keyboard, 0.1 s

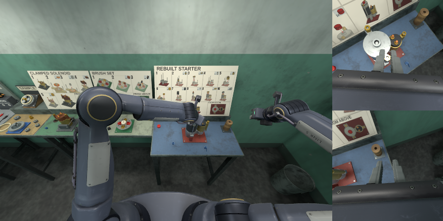R 475 488 430, 15 82 56, 97 0 -26, 21. L 169 525 452, 38 77 50, 79 0 -61, 12. Base. Head 0 45. Camera 749, 0 71 71, 100 0 0

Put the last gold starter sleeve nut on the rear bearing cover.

L> z15
